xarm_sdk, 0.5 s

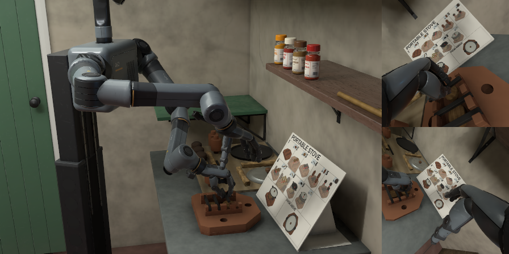R 631 -293 315, 0 0 -100, 58 81 0, 96, tips 17 -13 122, 29 106 123, 6 107 125, -18 107 121. L 549 -96 97, 25 12 -96, -87 -41 -28, 5, tips 16 -35 123, 24 -57 125, 6 -56 125, -13 -42 57. Base. Camera 888 -1569 845, -29 91 -31, 96 29 -3
right.set_servo_cartesian([630.6, -292.6, 314.8, 179.9, -0.1, 144.5])
right.set_gripper_position(850)
right.move_thumb(16.9, -12.8, 121.9)
right.move_index(29.1, 106.0, 123.5)
right.move_middle(5.6, 107.1, 124.6)
right.move_ring(-18.0, 106.9, 121.0)
left.set_servo_cartesian([548.6, -95.5, 96.8, -163.8, 0.1, -64.7])
left.set_gripper_position(43)
left.move_thumb(16.4, -35.0, 123.3)
left.move_index(24.3, -56.5, 124.6)
left.move_middle(5.6, -56.3, 124.8)
left.move_ring(-13.5, -42.2, 57.1)
base.move(0.0, 0.0, 0.0)

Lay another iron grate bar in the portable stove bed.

right.set_servo_cartesian([630.5, -292.3, 315.0, 179.9, -0.1, 144.5])
right.move_thumb(16.8, -12.7, 121.9)
right.move_index(29.1, 105.9, 123.5)
right.move_middle(5.6, 107.0, 124.6)
right.move_ring(-18.0, 106.8, 121.1)
left.set_servo_cartesian([549.2, -94.5, 89.4, -163.7, 1.8, -66.5])
left.set_gripper_position(0)
left.move_thumb(18.3, -50.6, 117.8)
left.move_index(23.3, -49.1, 121.8)
left.move_middle(5.6, -48.7, 120.8)
left.move_ring(-13.3, -41.4, 57.7)
